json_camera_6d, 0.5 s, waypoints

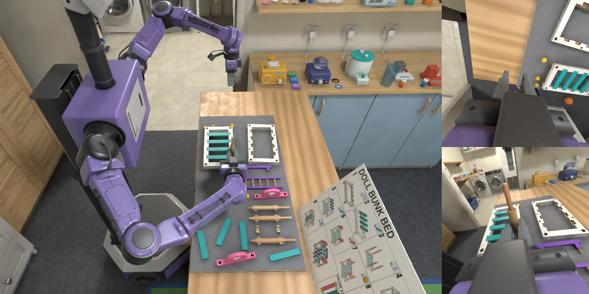R 44 23 1092, -1 -59 80, 100 -2 0, 15. L 46 -306 1306, 1 70 72, 1 72 -70, 29. Base. Camera 926, -1 -69 -72
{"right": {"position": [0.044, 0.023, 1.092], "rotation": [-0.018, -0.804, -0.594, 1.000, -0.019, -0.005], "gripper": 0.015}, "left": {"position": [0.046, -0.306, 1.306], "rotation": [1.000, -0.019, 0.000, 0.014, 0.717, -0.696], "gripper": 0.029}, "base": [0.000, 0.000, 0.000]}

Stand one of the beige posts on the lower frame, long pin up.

{"right": {"position": [0.044, 0.032, 1.101], "rotation": [-0.014, -0.806, -0.592, 1.000, -0.017, -0.001], "gripper": 0.000}, "left": {"position": [0.046, -0.306, 1.307], "rotation": [1.000, -0.019, 0.000, 0.014, 0.717, -0.697], "gripper": 0.029}, "base": [0.000, 0.000, 0.000]}
